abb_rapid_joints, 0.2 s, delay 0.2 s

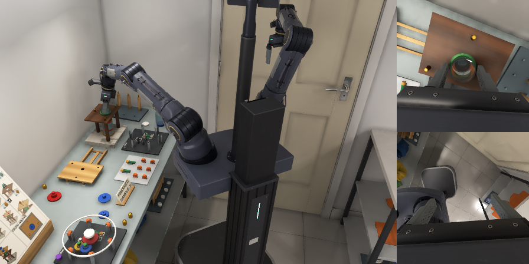R joints 44 -23 18 100 -11 93 -28, 241 -368 509, 0 0 -100, 0 -100 0, 110. L joints 13 65 -2 38 -30 67 62, 674 403 190, 8 20 -98, 92 -40 -1, 57. Torso joints 581. Base. Camera -1039 692 1165, 74 -37 -56, -44 -90 2
T_ROB_R: MoveAbsJ [44.3,-23.1,18.2,99.8,-10.7,93.1,-28.4], vmax, fine, tool0;
T_ROB_R: g_MoveTo 110.0;
T_ROB_L: MoveAbsJ [12.9,65.4,-1.5,37.7,-30.4,67.0,62.0], vmax, fine, tool0;
T_ROB_L: g_MoveTo 56.9;
Set_torso [581.2];
Set_base [0.0,0.0,0.0];

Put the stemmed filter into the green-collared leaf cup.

T_ROB_L: MoveAbsJ [9.5,61.3,-1.4,39.5,-30.6,69.7,60.1], vmax, fine, tool0;
T_ROB_L: g_MoveTo 31.8;
Set_base [-0.1,0.0,0.0];
